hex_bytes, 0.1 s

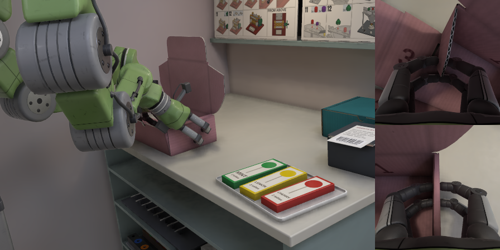R -7 366 1078, 57 73 37, 56 -1 -83, 8, tips 18 -14 130, 18 10 129, -18 10 129, -18 -17 129. L -131 387 1241, 26 93 27, 86 -9 -50, 0, tips 18 10 131, 18 -5 131, -18 -2 127, -18 9 128. Base. Camera 1273, -3 29 96, 99 12 0

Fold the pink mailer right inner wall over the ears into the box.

800800800800800800EB58007F2801800800800800800800800800800800800800800800800FFF800800800800800800800800800800800800800800800
